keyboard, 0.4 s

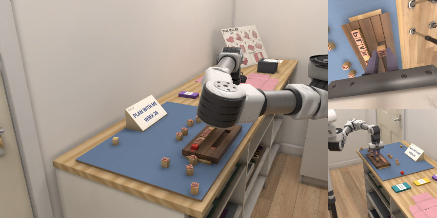R 217 418 964, 0 100 1, 87 0 -49, 19. Base. Camera 498, -1 36 93, 100 2 0

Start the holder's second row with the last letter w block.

> f7 x19
